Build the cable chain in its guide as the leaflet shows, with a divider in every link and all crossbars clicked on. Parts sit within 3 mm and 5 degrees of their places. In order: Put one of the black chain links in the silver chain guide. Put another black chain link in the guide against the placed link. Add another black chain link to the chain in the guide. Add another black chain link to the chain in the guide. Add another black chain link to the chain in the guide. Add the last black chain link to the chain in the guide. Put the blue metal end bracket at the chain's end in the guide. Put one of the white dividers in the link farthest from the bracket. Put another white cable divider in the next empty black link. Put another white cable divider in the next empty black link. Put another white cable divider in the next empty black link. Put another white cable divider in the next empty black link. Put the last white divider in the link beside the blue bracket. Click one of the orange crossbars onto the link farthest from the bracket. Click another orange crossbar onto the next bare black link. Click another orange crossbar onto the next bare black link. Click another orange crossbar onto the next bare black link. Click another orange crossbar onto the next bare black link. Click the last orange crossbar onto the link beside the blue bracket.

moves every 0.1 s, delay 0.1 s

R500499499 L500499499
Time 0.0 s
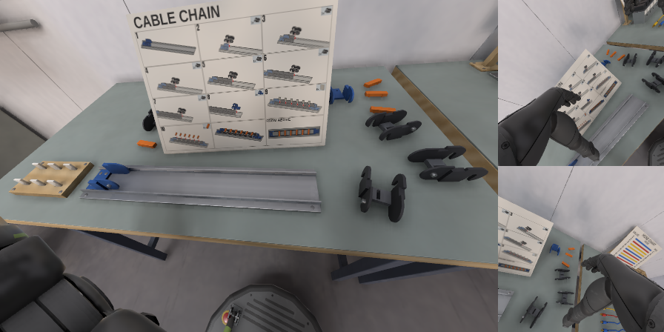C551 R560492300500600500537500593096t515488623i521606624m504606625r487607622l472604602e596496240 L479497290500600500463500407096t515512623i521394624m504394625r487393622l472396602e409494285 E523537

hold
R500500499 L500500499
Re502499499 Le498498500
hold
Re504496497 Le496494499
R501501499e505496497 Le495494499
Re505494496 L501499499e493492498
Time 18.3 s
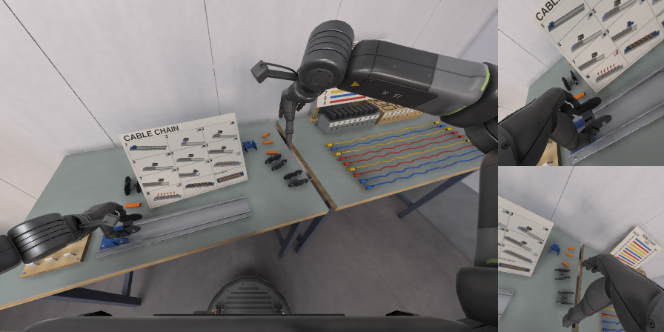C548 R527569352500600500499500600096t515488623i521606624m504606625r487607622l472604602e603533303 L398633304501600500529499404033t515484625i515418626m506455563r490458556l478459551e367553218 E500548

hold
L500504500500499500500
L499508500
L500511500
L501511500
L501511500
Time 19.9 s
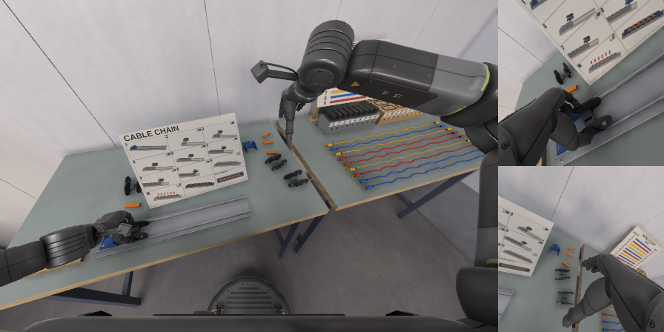C548 R527569352500600500499500600096t515488623i521606624m504606625r487607622l472604602e603533303 L398647304501600500530500404033t515484624i514418626m506455563r490457556l478459551e365554228 E500548

hold
Lt501475494i503526495
Lt500491499i501509500
Lt500501500i500499500
Lt500501500i500499500
Lt500502500i500498500
Li500498500
Lt501506500i501495500m500500502r500501501l500501501
Lt501510500i501492500m500501506r500500503l500501504
Lt501508500i501495500r500502506l500501503
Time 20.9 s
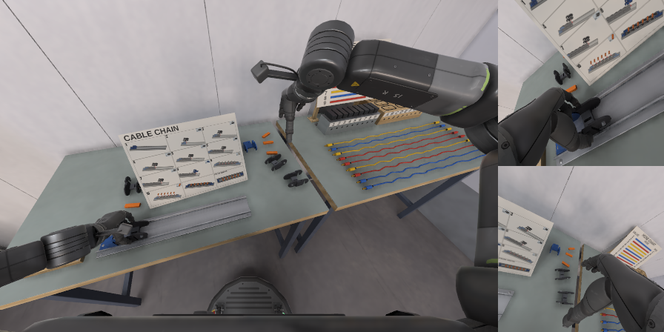C548 R527569352500600500499500600096t515488623i521606624m504606625r487607622l472604602e603533303 L398647304501600500529499404039t514488624i514414626m506455563r490457556l478459551e365554228 E500548

Li500499500m500500506r500501503l501501506
Li500502500m500500506r500503504l501501504
Li500502500r500502503l501501504
L500497499
L500492499m500500501r500500502
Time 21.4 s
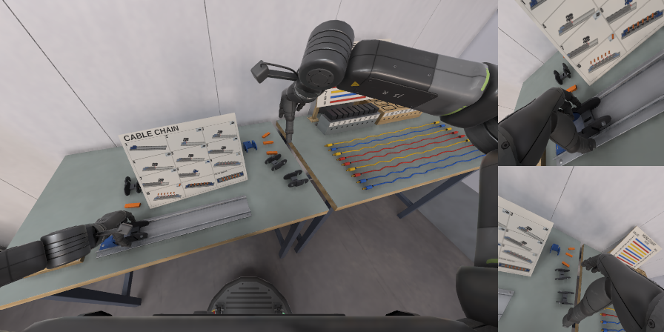C548 R527569352500600500499500600096t515488623i521606624m504606625r487607622l472604602e603533303 L398647304501600500529499404048t515496624i515410626m506456573r490461563l479461559e365554228 E500548

L501486500m500500501
L501477500r500499502
L501470500
L501469500
L501474500
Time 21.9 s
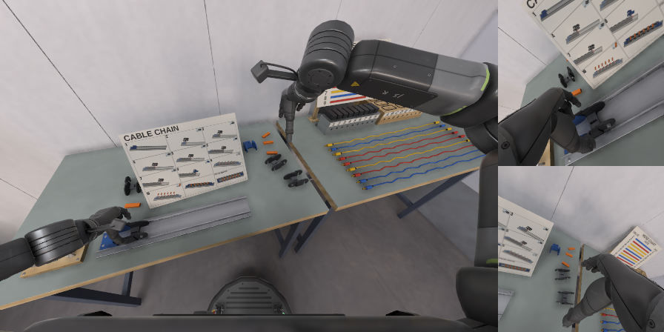C548 R527569352500600500499500600096t515488623i521606624m504606625r487607622l472604602e603533303 L398638304501600500530499404048t515496624i515410626m506456574r490460566l479461559e366553222 E500548

L501481500
L501487500t500499500
hold
hold
hold
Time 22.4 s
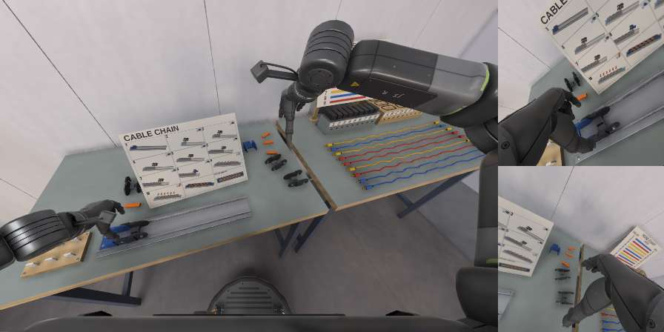C548 R527569352500600500499500600096t515488623i521606624m504606625r487607622l472604602e603533303 L398630304501600500529499404047t515496624i515410626m506456574r490460566l479461559e367552217 E500548

B501501503
B505503510
L501499500 B510507522
B515511533
B520515544
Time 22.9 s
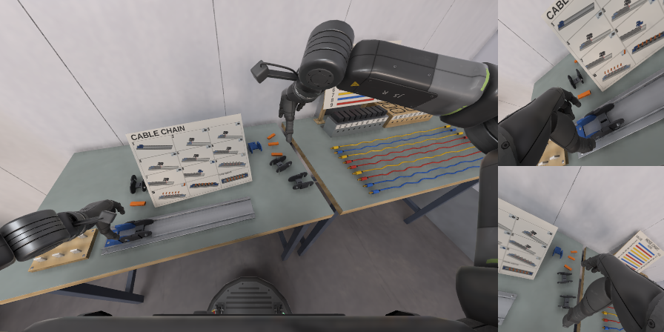C548 R527569353500600500499500600096t515488623i521606624m504606625r487607622l472604602e602533304 L397629305501600500530500404047t515496624i515410626m506456574r490460566l479461559e366552218 E500548

B525518554
B528520562
B531523569
B532525573
B534527577
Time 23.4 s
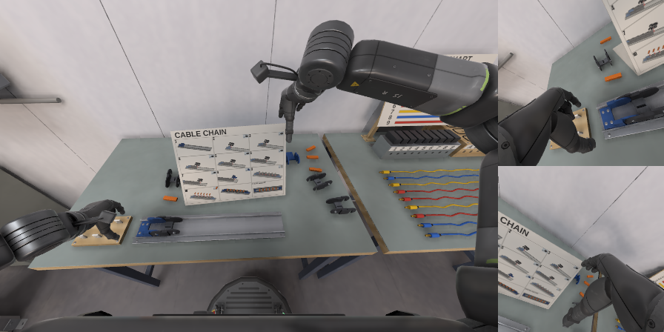C548 R527569352500600500499500600096t515488623i521606624m504606625r487607622l472604602e602533303 L398630304501600500530499404047t515496624i515410626m506456574r490460566l479461559e366552217 E500548

B535527580
B535527579
B534526576
B532524572
B529522567
